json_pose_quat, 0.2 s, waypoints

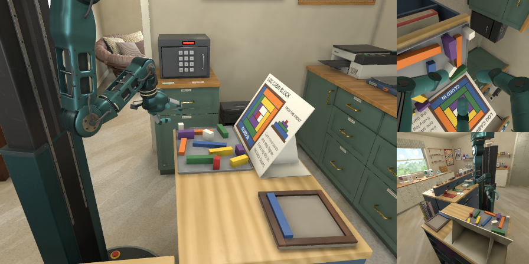R 225 287 167, 34 68 -65, 29 58 76, 48, tips 0 -33 152, 28 16 152, -28 16 152. Base. Camera 477 -678 589, -13 88 -46, 99 15 0
{"arm": {"position": [0.225, 0.287, 0.167], "rotation": [0.094, 0.209, 0.883, 0.409], "gripper": 0.048, "thumb": [0.000, -0.033, 0.152], "index": [0.028, 0.016, 0.152], "middle": [-0.028, 0.016, 0.152]}, "base": [0.000, 0.000, 0.000]}

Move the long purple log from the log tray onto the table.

{"arm": {"position": [0.222, 0.288, 0.167], "rotation": [0.093, 0.213, 0.880, 0.414], "gripper": 0.049, "index": [0.029, 0.017, 0.152], "middle": [-0.028, 0.017, 0.152]}, "base": [0.024, 0.000, -0.036]}
